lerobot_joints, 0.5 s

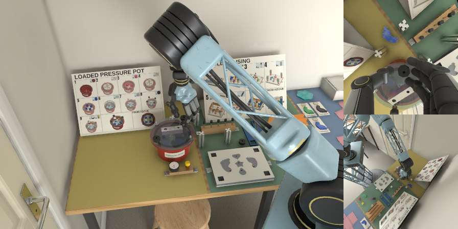R joints -5 52 -48 101 49 51 119, 660 -316 140, 0 1 -100, -100 6 0, 45, tips 0 -30 175, 30 24 176, 0 38 178, -30 24 176. Torso joints 560. Camera 137 536 974, 43 -64 -64, -85 -53 -4
{"j1.pos": -5.4, "j2.pos": 51.6, "j3.pos": -47.7, "j4.pos": 100.7, "j5.pos": 48.6, "j6.pos": 51.1, "j7.pos": 118.6, "grip.pos": 29, "thumb_x.pos": 0.0, "thumb_y.pos": -29.5, "thumb_z.pos": 175.4, "index_x.pos": 30.3, "index_y.pos": 23.7, "index_z.pos": 176.5, "middle_x.pos": 0.0, "middle_y.pos": 38.3, "middle_z.pos": 178.1, "ring_x.pos": -30.3, "ring_y.pos": 23.7, "ring_z.pos": 176.3, "t1.pos": 560.2}

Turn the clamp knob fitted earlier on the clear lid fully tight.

{"j1.pos": -5.9, "j2.pos": 50.6, "j3.pos": -48.6, "j4.pos": 100.7, "j5.pos": 47.6, "j6.pos": 52.1, "j7.pos": 119.3, "grip.pos": 27, "thumb_x.pos": 0.0, "thumb_y.pos": -31.7, "thumb_z.pos": 175.6, "index_x.pos": 30.3, "index_y.pos": 29.6, "index_z.pos": 177.9, "middle_x.pos": 0.0, "middle_y.pos": 31.4, "middle_z.pos": 178.2, "ring_x.pos": -30.3, "ring_y.pos": 29.5, "ring_z.pos": 177.8, "t1.pos": 560.4}
